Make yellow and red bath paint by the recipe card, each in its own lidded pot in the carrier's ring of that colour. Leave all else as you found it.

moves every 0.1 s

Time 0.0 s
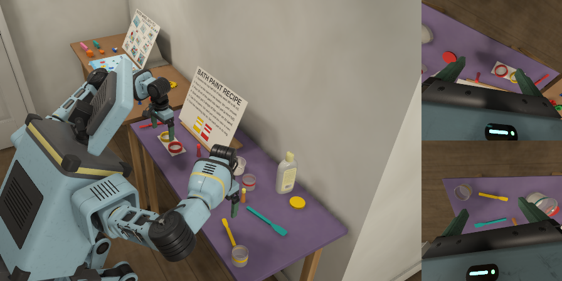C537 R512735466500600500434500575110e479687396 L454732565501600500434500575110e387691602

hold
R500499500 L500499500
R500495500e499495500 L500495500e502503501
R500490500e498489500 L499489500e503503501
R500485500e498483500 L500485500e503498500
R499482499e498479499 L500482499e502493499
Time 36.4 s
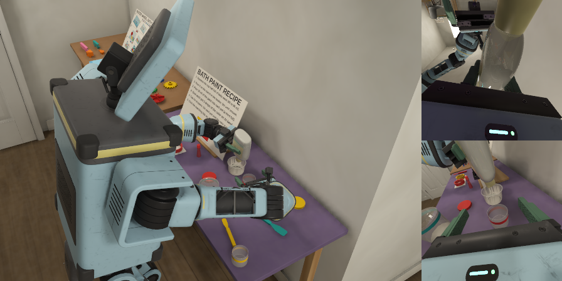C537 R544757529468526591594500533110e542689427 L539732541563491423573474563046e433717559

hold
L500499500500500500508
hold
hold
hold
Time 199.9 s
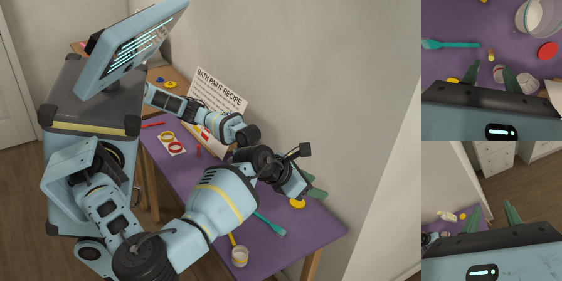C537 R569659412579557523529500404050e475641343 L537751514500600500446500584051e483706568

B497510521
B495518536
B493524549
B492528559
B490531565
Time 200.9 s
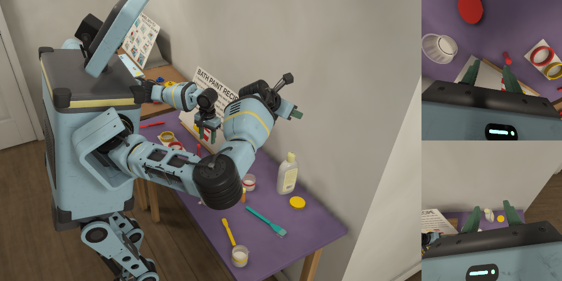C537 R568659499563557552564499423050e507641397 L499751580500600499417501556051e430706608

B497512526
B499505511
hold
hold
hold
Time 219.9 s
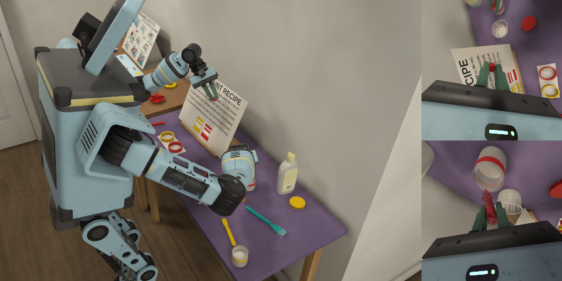C537 R543759545522579558405531494020e515696441 L509706592545586478411546499014e423705612

hold
R500500500500500500508
hold
hold
hold
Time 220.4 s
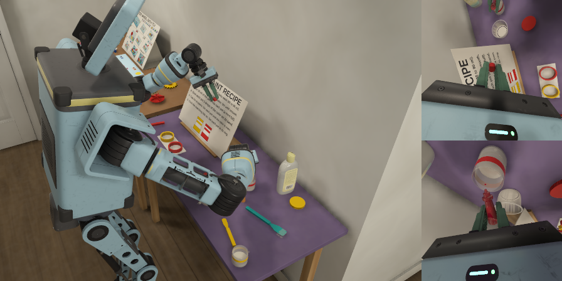C537 R543759545522579558405531494020e515696441 L509706592545586478411546499014e423705612

hold
hold
hold
hold
hold
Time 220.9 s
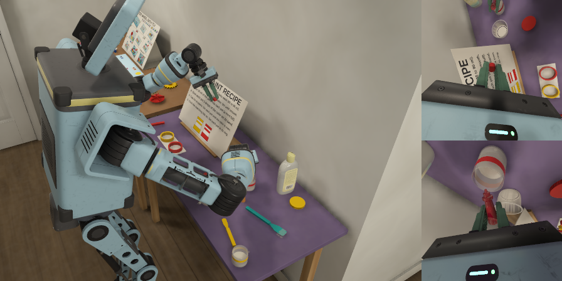C537 R543759545522579558405531494020e515696441 L509706592545586478411546499014e423705612

hold
hold
R500500500500500500509
hold
hold
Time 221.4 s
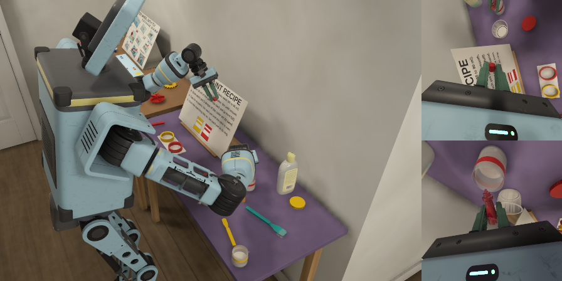C537 R543759545522579558405531494020e515696441 L509706592545586478411546499014e423705612

hold
hold
R496499498496489491500 L506504489495493501500
R492498495493477483500 L512508477490486501500
R491497494492472480500 L511515469489482503500
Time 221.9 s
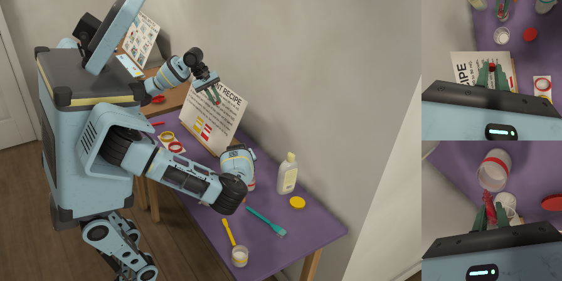C537 R540758543522579557415545471020e516694440 L512708586547585476412544483014e425708608

R491498494492470479500 L508521466491480506500
R490498494492470479500 L511523463493482506500
R491497494492472479500 L517520464494485505500
R492496497491473478500 L520513469495488504500
R494495500492476477500 L517505477496492503500
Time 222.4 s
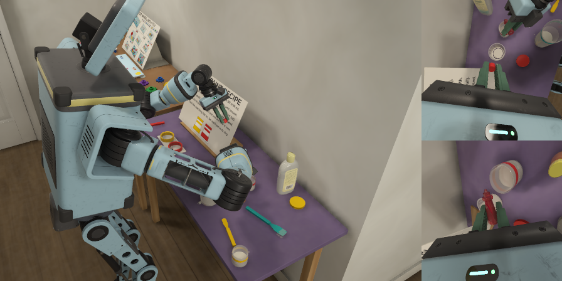C537 R536757541523579557461562431020e518687438 L520718569545587479417532454014e432713592

R497493505493482476500 L510501488498496501500
R500492509495487475500 L503500496
R501490512496489475500
R501490513496490475500
R501489512496491475500e500503513
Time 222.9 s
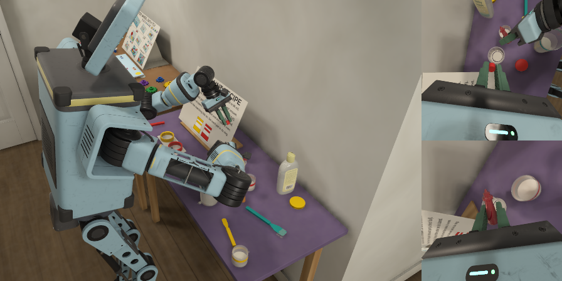C537 R536752545543569558512560421020e518688442 L522718566545587479418530451014e434713589

R500489513496490475500
R500489513496490475500
R500489512496490475500
R500488513497490474500
R500488513497490475500
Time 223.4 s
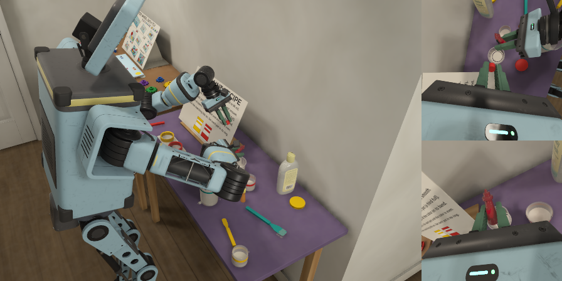C537 R536746552560548564551538423020e518690448 L522718566545587479418530451014e434713589

R498489513496490475500
R498489513496490475500
R498488513496490475500
R498488513496490475500e501497511
R498489513496490475500e501496512
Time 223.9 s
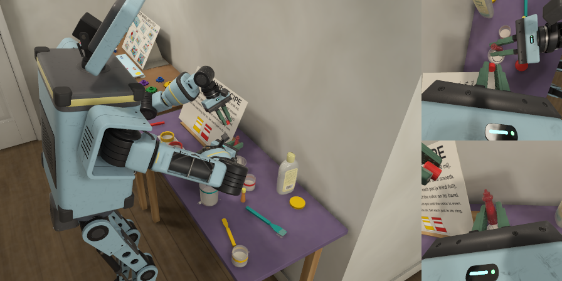C537 R535739560564520575576497436020e518691455 L522718566545587479418530451014e434713589

R497488513496490475500e501497511
R496489513496490475500
R496489513496490475500
R496489512496490476500
R496491510497491480500
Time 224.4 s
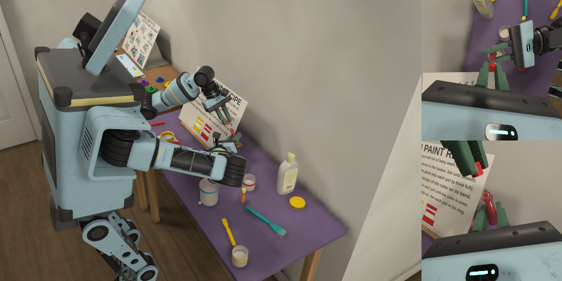C537 R533734567554500584577459451020e518689460 L522718566545587479418530451014e434713590

R498495506498495488500
hold
hold
hold
hold
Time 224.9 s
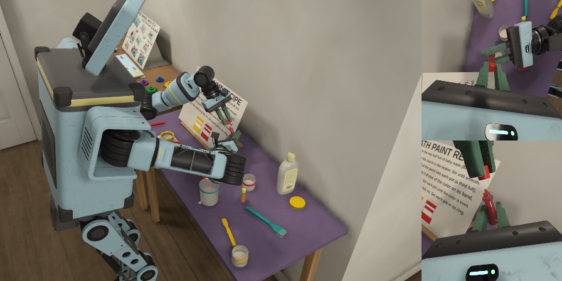C537 R532733568550496586574450455020e518688461 L522718566545587479418530451014e434713590

hold
hold
R500500500500500500490 L503505499
L505510498e499500501
L505511498
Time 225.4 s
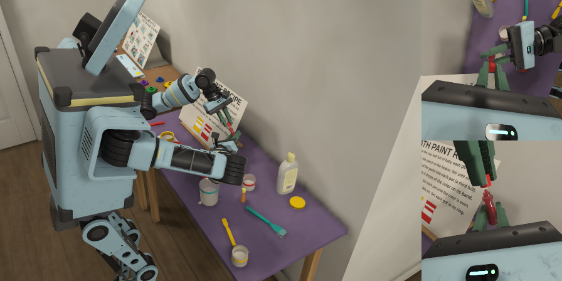C537 R533733568550496586574450455019e518688461 L523720565545587479418530451014e434713589

L504508499
L503507498
L503506498
L502504499
hold
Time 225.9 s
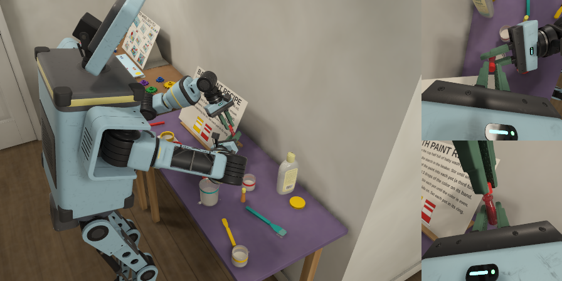C537 R533733568551496586574450455019e518688461 L525723565545587479418530451014e434713589

hold
L501502500504508498504
L501502500509519495500
L501502500515529493500
L501502500519537491500
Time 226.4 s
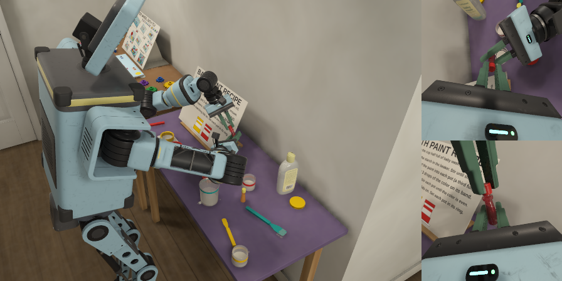C537 R533733568551496586574450454019e518688461 L525723565545587479411540477015e434711592

L501501500520541490500
L501501500521542489500
L501501500521542489500
L501502499521542489500e500486518
L501501499521541490500
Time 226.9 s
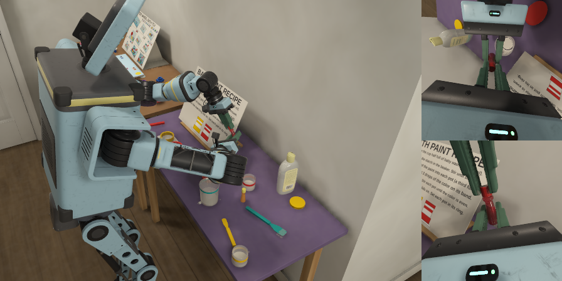C537 R533733568550496586574450454019e518688461 L525724565545587479442547567015e433705602

L501500500521541490500
L501500499521542489500
L501500499521542489500
L500500499521541489500
L501500499521541489500
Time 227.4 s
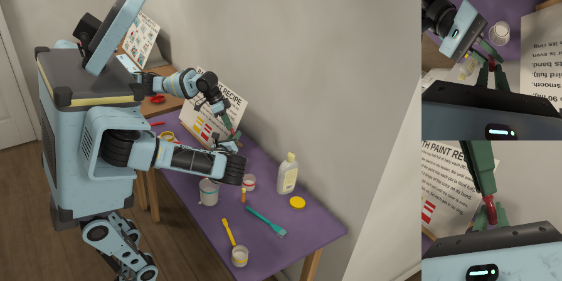C537 R533733568550496586574450454019e518688461 L525724565545587479509519598015e433698609

R498500501 L501500499521542490500
L501499499521541490500
L501499499521541489500
L501499499521542489500e501485509
L500499499520542489500
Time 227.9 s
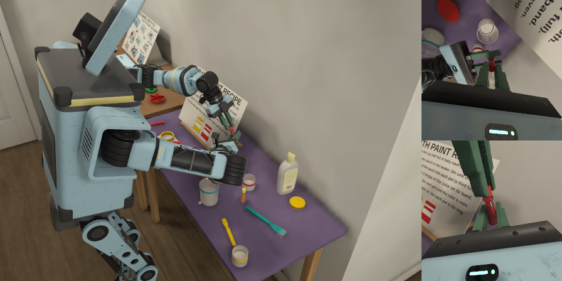C537 R533733568550496586574451454019e518688461 L525724565545587479579472554015e434690614

L501499499520541489500
L501499499521541489500
L501499499521541489500
L501499499521541490500
L500499499521541490500
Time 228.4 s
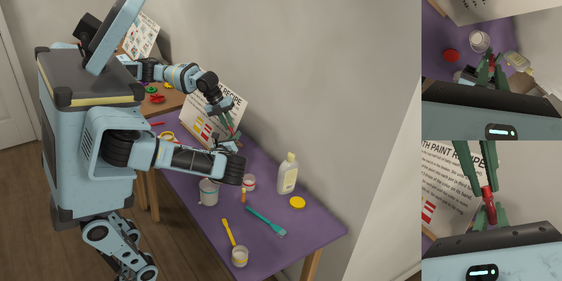C537 R533733568550496586574451454019e518688461 L525724565544587479582451470015e435684616

L500499499521541489500
L500500499520541489500
L501499499520541490500e502486504
L501499500521541490500
L501499500521541489500
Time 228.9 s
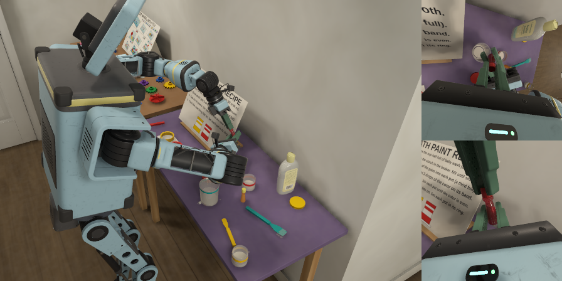C537 R533733568550496586574451454019e518688461 L525724565545587479522466409015e436677619

L500500499520540490500
L500500500516532492500
L501499500512523494500
L501499500506512496500
L501499500502504498500
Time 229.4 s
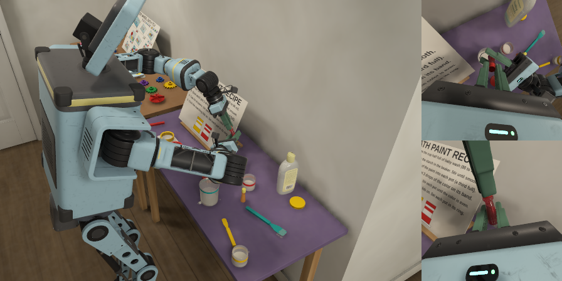C537 R533733568550496586574451454019e518688461 L525724565545587478477488403015e436674619

L500500500
L500500500500500500500
hold
L501500500500500500511
hold
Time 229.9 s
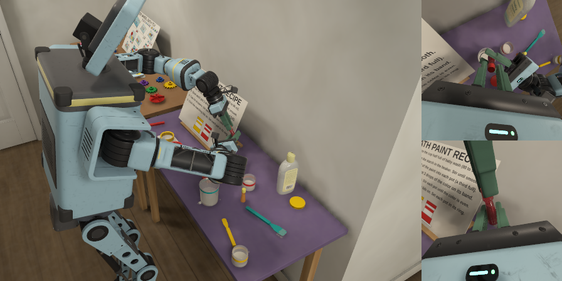C537 R532733568550496586574450455019e518688461 L525724565545587478477488404022e436674619

hold
hold
hold
hold
L499499500495491502500
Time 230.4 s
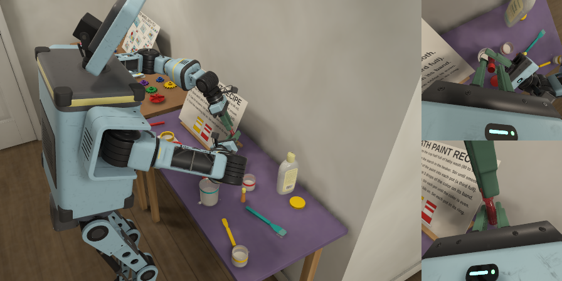C537 R532733568550496586574450455019e518688461 L525724565545587478478487403026e436674619

L499499500490481505500
L500500500486472507500
L500500500482464509500
L500500500480460510500e499507498
L500500500480460510500
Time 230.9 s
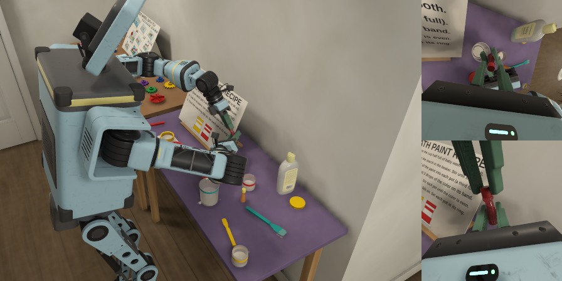C537 R533733568550496586574450455019e518688461 L525723565545587479541459418026e435678619

L500500500480460510500
L500501500479460510500
L500500500479460510500
L500500500480460510500
L500500499480460510500
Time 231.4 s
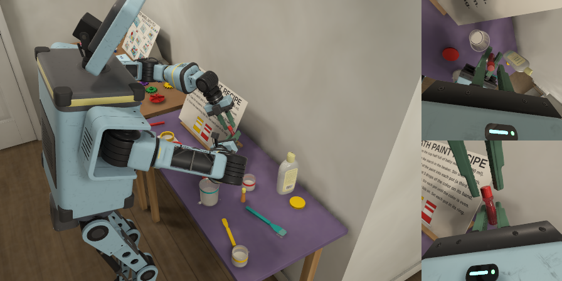C537 R532733568550496586574450455019e518688461 L525724565545587478587452490026e435684617

L500500499480460510500
L500500500480460510500
L501500500480460510500
L500500500480460510500e499509495
L500500500480460510500
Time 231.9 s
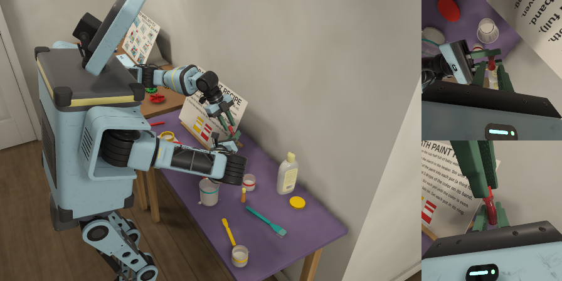C537 R533733568550496586574450455019e518688461 L525723565545587479571480568026e434690614

L500500500479460510500
L500501500479460510500
L500500500480460510500
L500500500480460510500
L500500500480459510500
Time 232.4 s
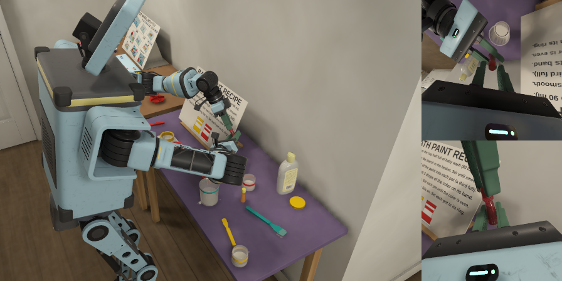C537 R532733568550496586574450455019e518688461 L525724565545587478502523597026e433697609

L500500499480460510500
L500500500480460510500
L500500500480460510500e499511490
L500500500480460509500
L500500500480460509500
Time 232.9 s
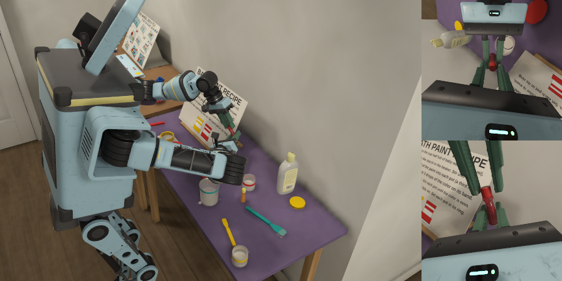C537 R532733568550496586574450455019e518688461 L525723565545587478433549556026e433704603

L500500499479460510500
L501500499480461510500
L500501500484468508500
L500500500489478505500
L500500500494488503500
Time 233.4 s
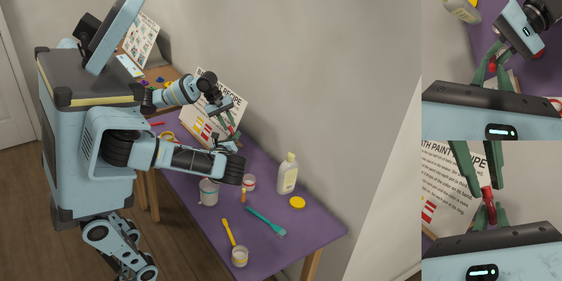C537 R532733568550496586574450455019e518688461 L525723564545586478411545494026e433710595

hold
hold
hold
L500499500501500500493
hold
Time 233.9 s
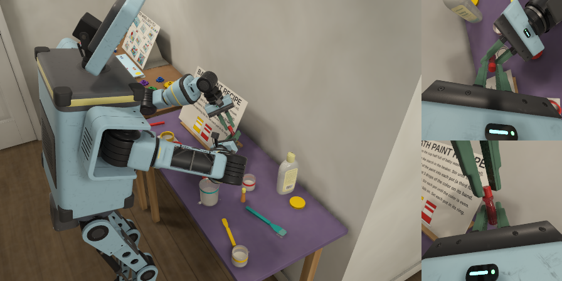C537 R532733568550496586574450455019e518688461 L525724565545587479411544492019e433710594

L500500500500501499493
hold
L501500500500500500494
hold
L501500500500500500494
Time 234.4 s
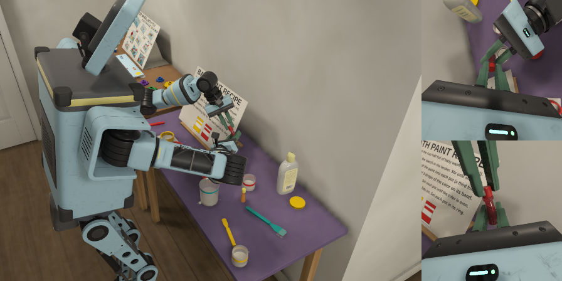C537 R533733568550496586574451454019e518688461 L525724565545587479411544493015e433710594

L500500500500500500504
hold
hold
hold
hold
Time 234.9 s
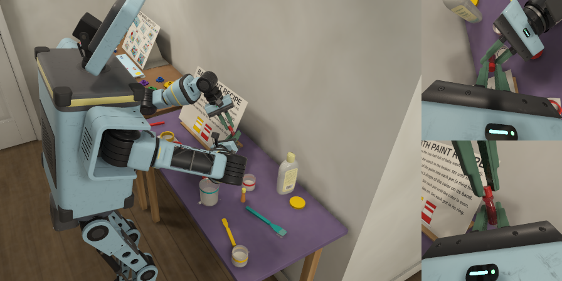C537 R533733568550496586574451454019e518688461 L525724565545587479411544493015e433710595

L501500500504509498500
L501500500509518495500e500493511
L501500500514528492500
L500499500519537491500
L500499500521540490500
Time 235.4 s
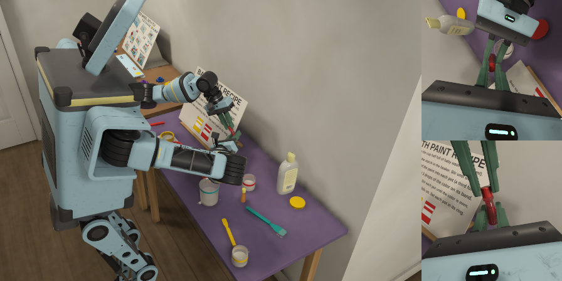C537 R533733568551495586574451454019e518689461 L525724565545587479425549544015e433706600

L501500500521541489500
L501500500521542489500
L501499500521542490504
L500499499521542490500
L500499499521542489500
